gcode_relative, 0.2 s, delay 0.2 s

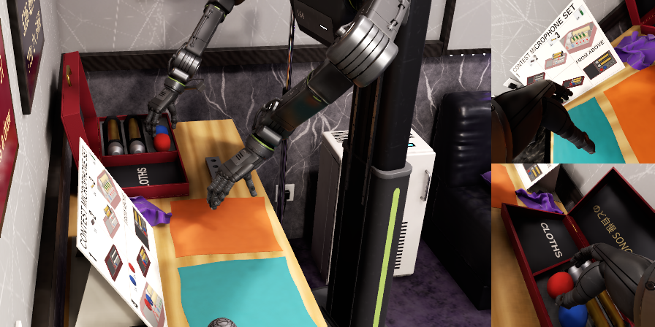R 412 -321 95, 1 0 -100, 94 33 1, 62, tips 12 2 104, 20 76 106, 5 76 105, -8 34 56, -18 33 50. L 416 226 177, 0 0 -100, -100 0 0, 81, tips 13 10 103, 18 -89 104, 3 -90 105, -11 -90 102, -24 -88 86. Base. Camera 883 1353 911, -35 -81 -47, -92 39 3

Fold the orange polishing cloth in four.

T1 G91 G1 X-1.0 Y2.6 Z3.4 A0.0 B0.0 C0.0 S61.7
